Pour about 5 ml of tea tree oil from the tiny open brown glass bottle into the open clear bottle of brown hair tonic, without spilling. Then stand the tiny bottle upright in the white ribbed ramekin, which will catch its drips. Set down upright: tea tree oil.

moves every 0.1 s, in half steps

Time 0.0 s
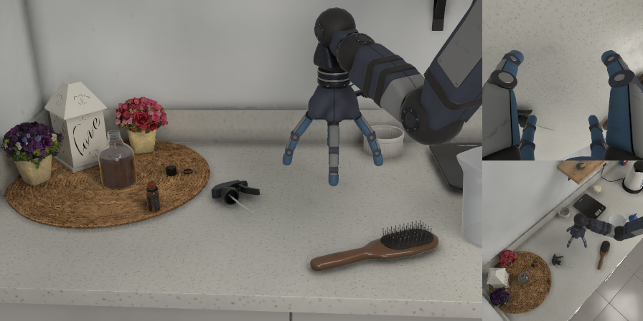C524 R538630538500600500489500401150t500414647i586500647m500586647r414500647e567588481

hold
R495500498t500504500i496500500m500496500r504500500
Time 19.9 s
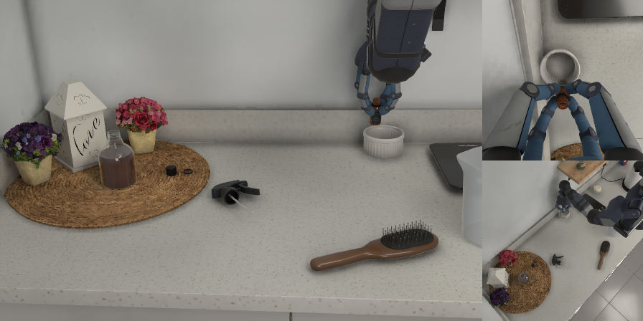C524 R570625592499600502424501435019t500484647i517500646m500518646r483500646e561578526

R532514507496508500500
R516512503
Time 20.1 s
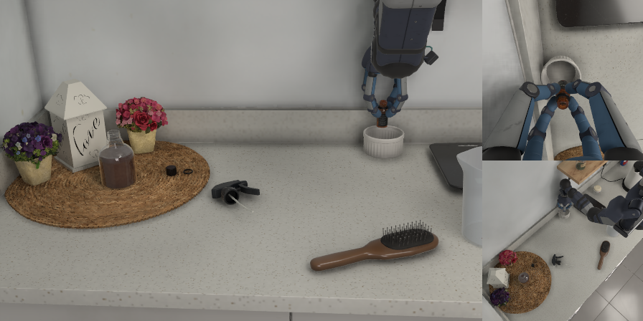C524 R573626593499600500422499437019t500484647i517500646m500518646r483500646e563576528

hold
hold
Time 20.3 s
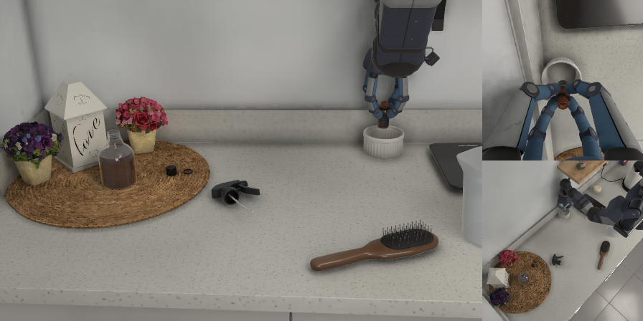C524 R573627593499600500422499437019t500484647i517500646m500518646r483500646e564576528

R500500500
hold
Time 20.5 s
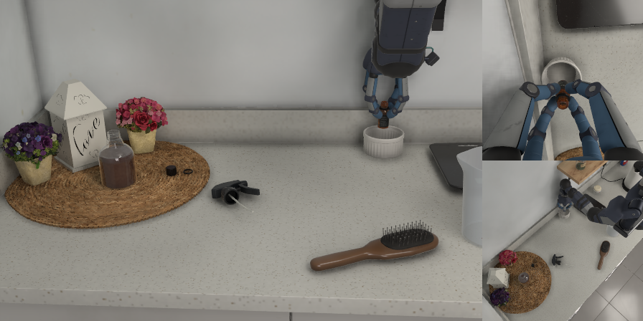C524 R573627593499600500422500437019t500484647i517500646m500518646r483500646e564576528

hold
hold
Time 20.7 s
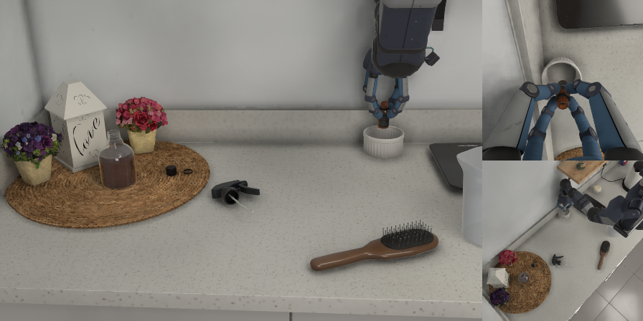C524 R573627593499600500422500437019t500484647i517500646m500518646r483500646e564576528

hold
hold
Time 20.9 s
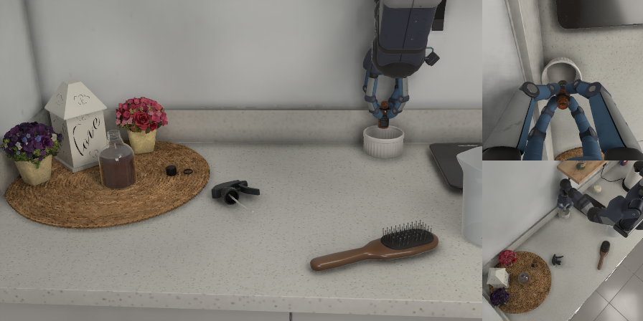C524 R573627593499600500422500437019t500484647i517500646m500518646r483500646e564576528

hold
hold
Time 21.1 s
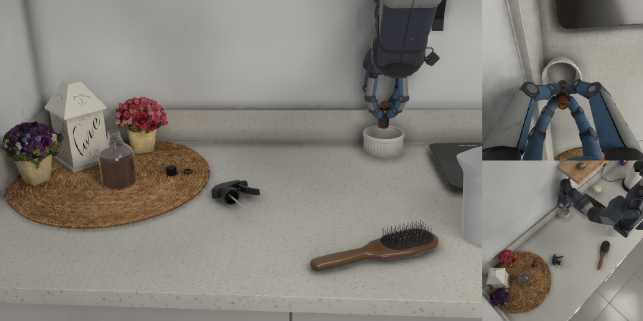C524 R573627593499600500422500437019t500484647i517500646m500518646r483500646e564576528

hold
hold
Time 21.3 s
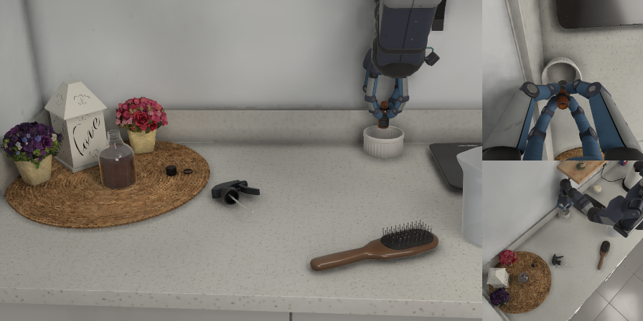C524 R573627593499600500422500437019t500484647i517500646m500518646r483500646e564576528

hold
hold
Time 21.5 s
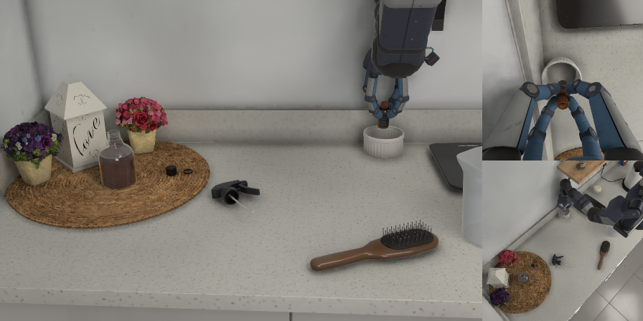C524 R573627593499600500422500437019t500484647i517500646m500518646r483500646e564576528

hold
R502506501
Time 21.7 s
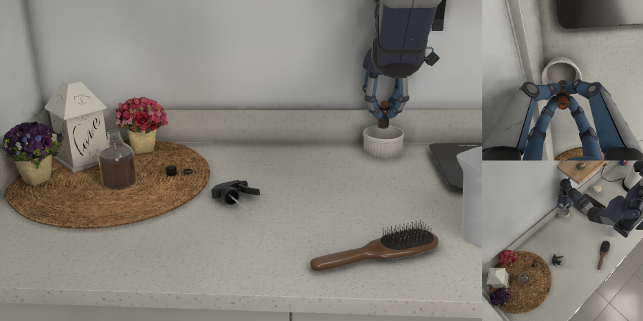C524 R573627593499600500422500437019t500484647i517500646m500518646r483500646e564576528

R501512503
R501524503
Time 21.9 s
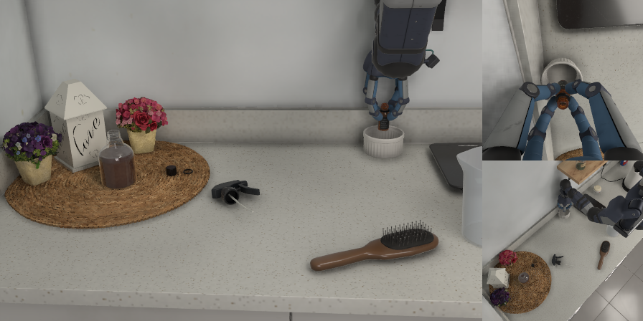C524 R573628593499600500422500437019t500484647i517500646m500518646r483500646e564576528

R501534503
R502540501
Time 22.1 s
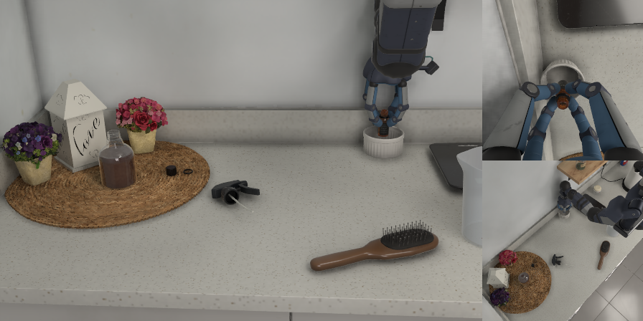C524 R574632593499600500422500437019t500484647i517500646m500518646r483500646e564576528

R502540501501502498500
R500532500
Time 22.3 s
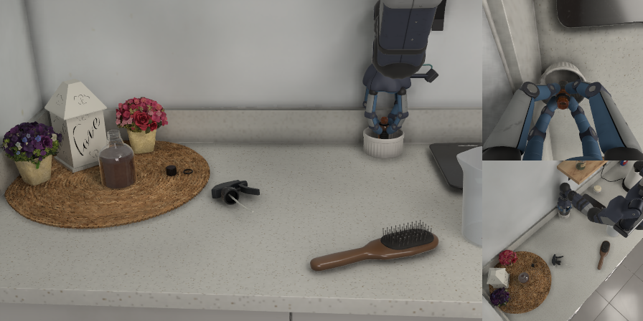C524 R574637593500600500422500438019t500484647i517500646m500518646r483500646e564576527

R500522500500500500500
R500512500
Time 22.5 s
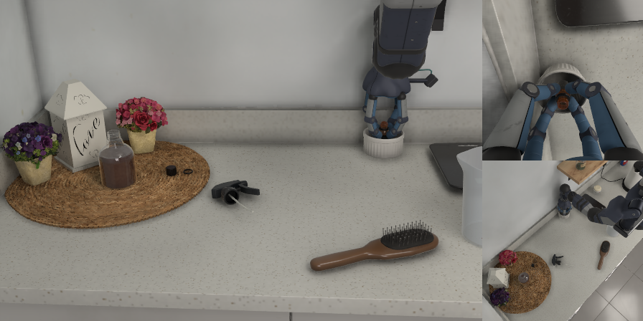C524 R574639593500600500422500438019t500484647i517500646m500518646r483500646e564576527

R500506500
R500504500
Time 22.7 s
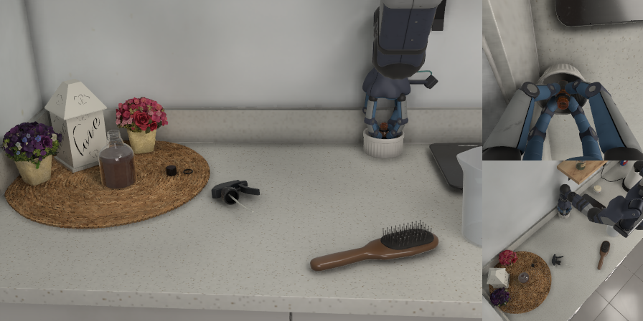C524 R574640593500600500422500438019t500484647i517500646m500518646r483500646e564576527

hold
hold
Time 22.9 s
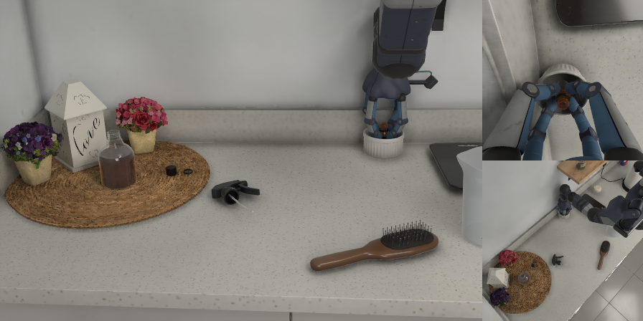C524 R574640593500600500422500438019t500484647i517500646m500518646r483500646e564576527

hold
Rm501488495r512499494
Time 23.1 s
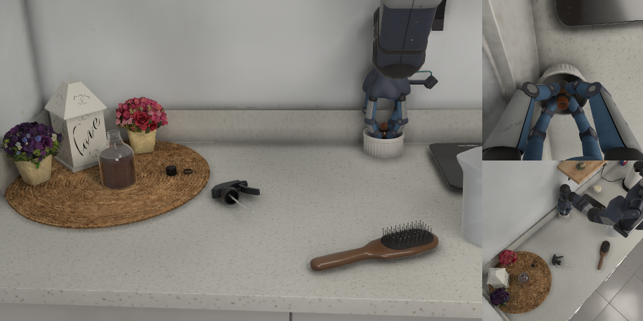C524 R574640593500600500422500438019t500484647i517500646m500518646r483500646e564576527

Rt500504499i494501498m501494498r506500498
Rt500499500i500500501m500499500r500499500
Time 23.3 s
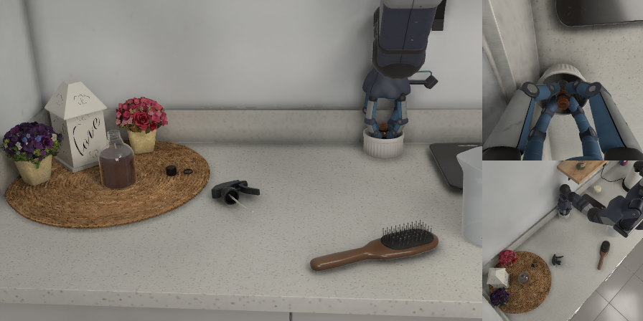C524 R574640593500600500422500438019t500483647i517500647m500519647r482500647e564576527

Ri501500500m500501500r499500500
hold
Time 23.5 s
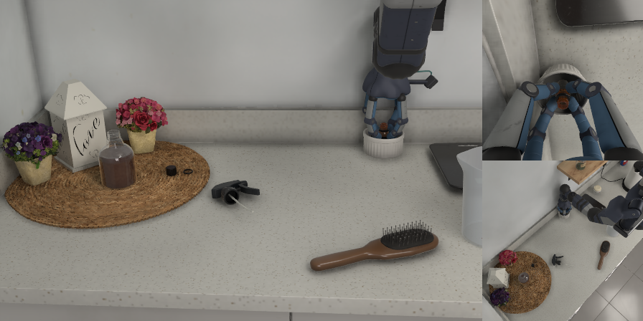C524 R574640593500600500422500438022t500482647i518500647m500520647r481500647e564576527

R500502500t500499499i501500499m500501499r499500499
Ri502500499m500501499
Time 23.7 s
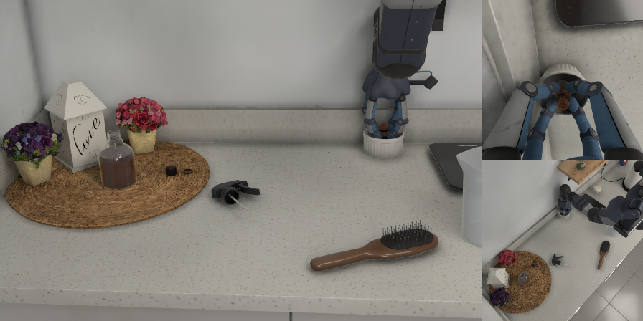C524 R574640593500600500422500438022t500482647i519500646m500520647r481500646e564576527

Rt500495500i505500500m500504500r496500500
Rt500496500i504500500m500504500
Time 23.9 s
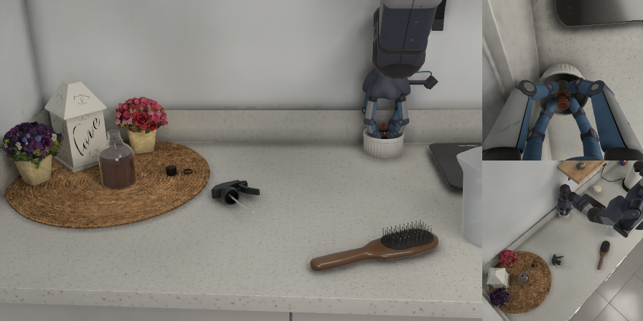C524 R574640593500600500422500438027t500479646i521500646m500522646r479500646e564576527

Rm500503500
Rt500499500m500501500r499500500
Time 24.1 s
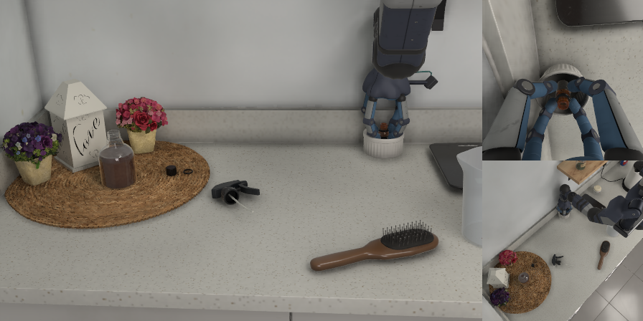C524 R574640593500600500422500438030t500477646i522500646m500523646r477500646e564576527

R500496500m500500501
R500492500
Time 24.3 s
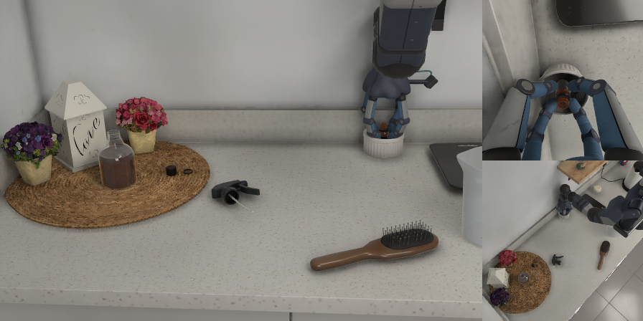C524 R574639593500600500422500438030t500477646i523500646m500524647r477500646e564576527

R500484500m500499500
R500474500
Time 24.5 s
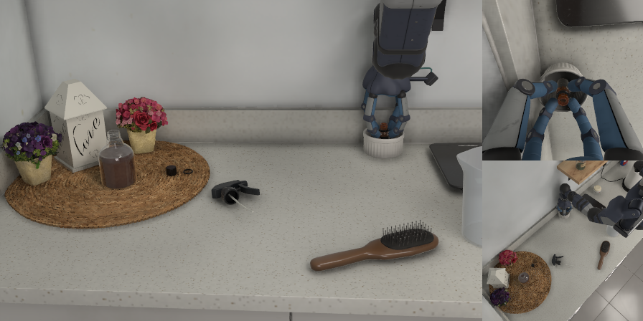C524 R574637593500600500422500438030t500477646i523500646m500523647r477500646e564576527

R500462500503500499500
R500450500505500498500
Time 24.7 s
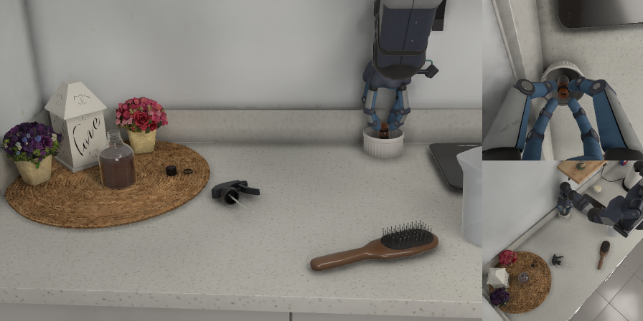C524 R574633594500600502422502438030t500477646i523500646m500523647r477500646e564577527

R499446497512500499500
R501444498518500499500
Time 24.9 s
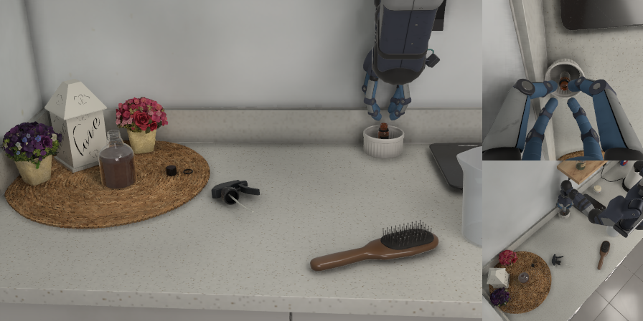C524 R574628594501600506422504438030t500477646i523500646m500523647r477500646e564578525

R500454496519500497500
R501464498517500497500
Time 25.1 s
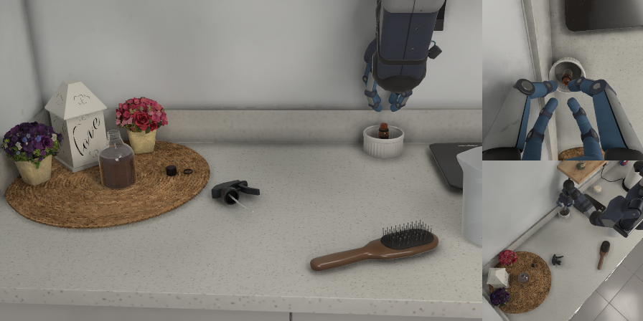C524 R574621593502599515422511438030t500477646i523500646m500523647r477500646e563581522

R498476499514500498500
R500486500510500498500
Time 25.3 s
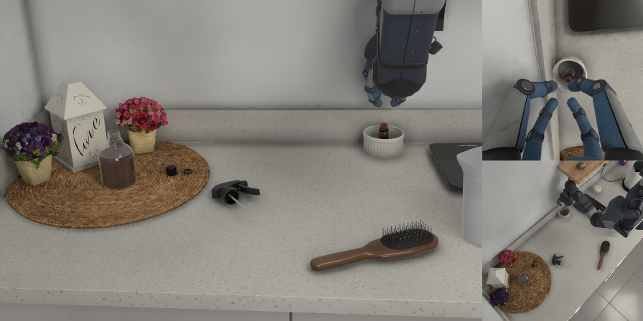C524 R574619593503598520422515439030t500477646i523500646m500523647r477500646e563583520

R500494500
hold
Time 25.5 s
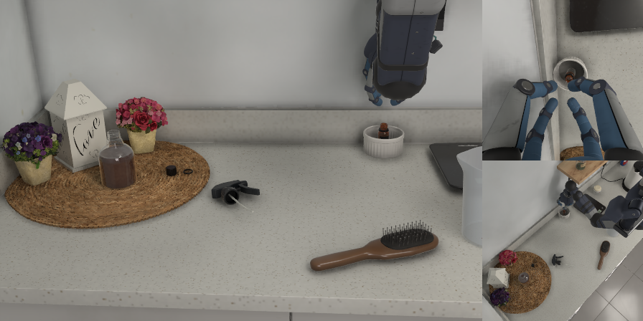C524 R574619593503598520422515439030t500477646i523500646m500523647r477500646e563583520

hold
hold
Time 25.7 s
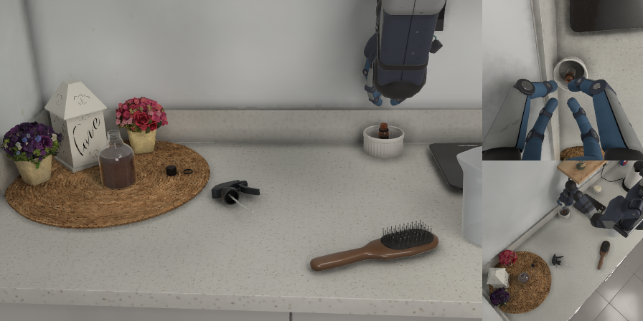C524 R574619593503598520422515439030t500477646i523500646m500523647r477500646e563583520

hold
hold
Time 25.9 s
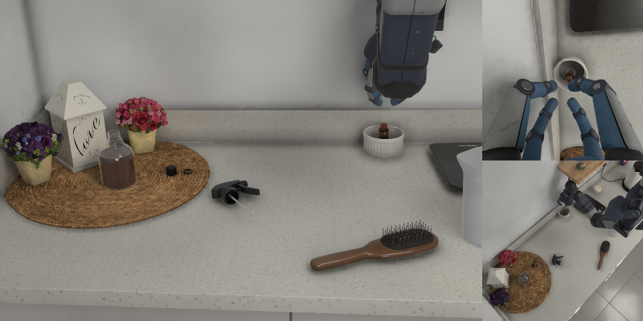C524 R574619593503598520422515439030t500477646i523500646m500523647r477500646e563583520

hold
hold
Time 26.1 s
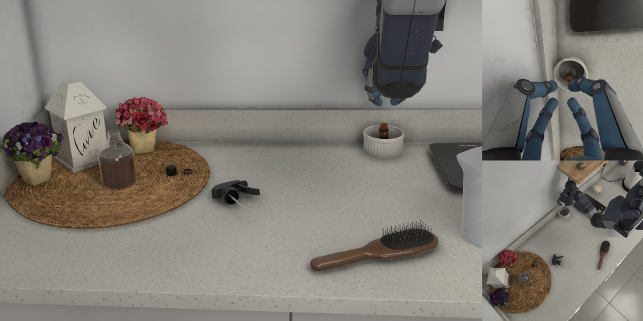C524 R574619593503598520422515439030t500477646i523500646m500523647r477500646e563583520

hold
hold
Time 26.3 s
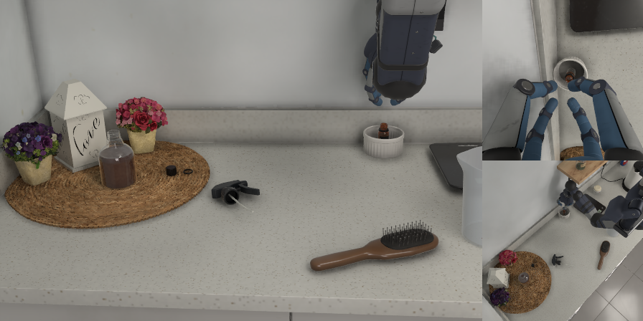C524 R574619593503598520422515439030t500477646i523500646m500523647r477500646e563583520

hold
hold
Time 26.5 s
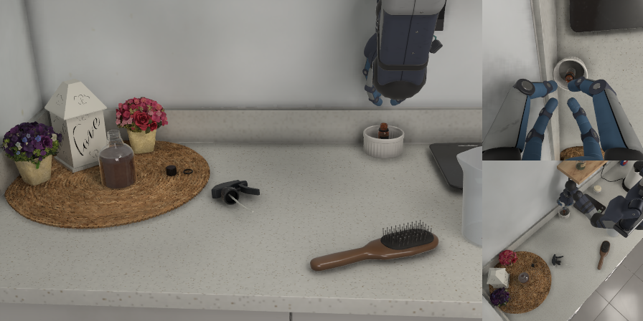C524 R574619593503598520422515439030t500477646i523500646m500523647r477500646e563583520

hold
hold
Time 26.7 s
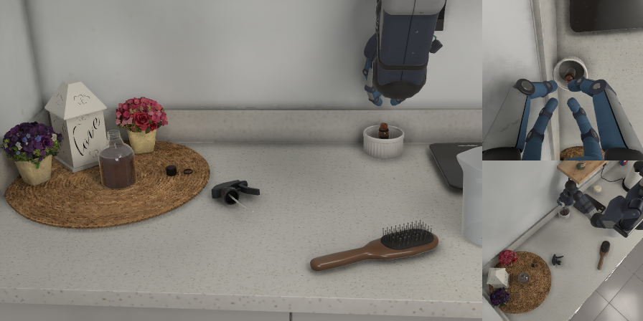C524 R574619593503598520422515439030t500477646i523500646m500523647r477500646e563583520

hold
hold
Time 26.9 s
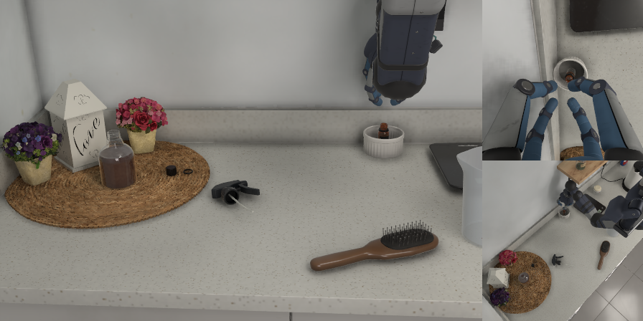C524 R574619593503598520422515439030t500477646i523500646m500523647r477500646e563583520

done
